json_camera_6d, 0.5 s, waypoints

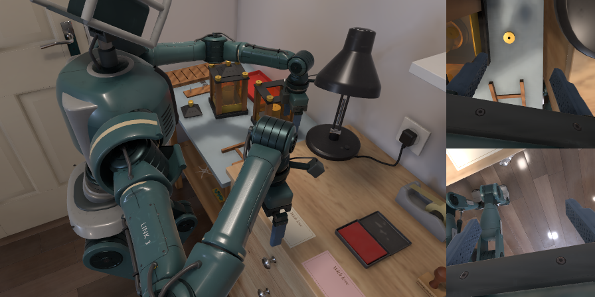R 83 138 693, 0 75 66, 30 63 -72, 110. L 225 -95 1132, -1 74 67, 14 66 -73, 82. Base. Camera 1597, 0 -75 -67
{"right": {"position": [0.083, 0.138, 0.693], "rotation": [0.954, -0.197, 0.225, 0.299, 0.631, -0.716], "gripper": 0.110}, "left": {"position": [0.225, -0.095, 1.132], "rotation": [0.990, -0.085, 0.111, 0.139, 0.664, -0.734], "gripper": 0.082}, "base": [0.000, 0.000, 0.000]}

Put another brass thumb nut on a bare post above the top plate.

{"right": {"position": [0.083, 0.138, 0.693], "rotation": [0.954, -0.196, 0.225, 0.299, 0.631, -0.716], "gripper": 0.110}, "left": {"position": [0.227, -0.006, 1.210], "rotation": [0.990, -0.088, 0.108, 0.139, 0.658, -0.740], "gripper": 0.082}, "base": [0.000, 0.000, 0.000]}
